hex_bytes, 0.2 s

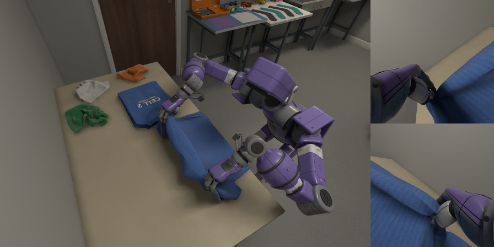R -69 750 720, -21 97 -14, -80 -26 -54, 1, tips 10 46 121, 18 60 126, 4 64 127, -13 55 120. L 112 744 389, -23 97 -12, 85 26 46, 0, tips 11 -49 121, 19 -58 125, 3 -57 126, -12 -51 122. Base. Camera 1697, 1 73 69, 100 -2 0

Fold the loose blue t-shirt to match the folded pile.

800800800800800800FFF800800800800800800800800800800800800800800800800800800FFF800800800800800800800800800800800800860808800
